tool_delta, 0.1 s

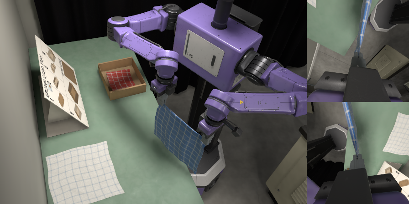R 93 910 801, 0 100 0, -75 0 -66, 3. L 254 913 622, 0 100 0, 75 0 66, 2. Base. Camera 1185, 5 75 66, 100 -7 0

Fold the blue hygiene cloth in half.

R487494498500500495501 L513516498499500495501 B500500500
